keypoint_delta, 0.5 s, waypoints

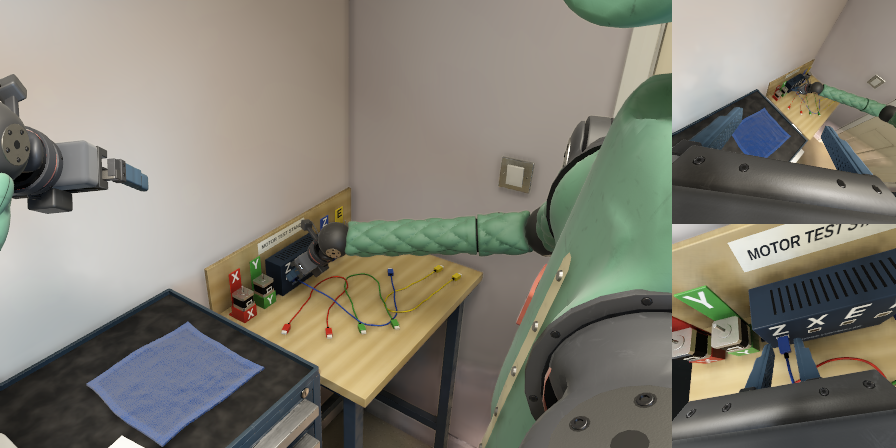R -120 815 1258, -54 74 41, 61 1 79, 28. L -311 279 637, 8 57 82, 99 -11 -2, 110. Base. Camera 887, -1 47 88, 100 1 0

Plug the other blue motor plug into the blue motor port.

R558446494518508518530508506 L500499500 B500500500
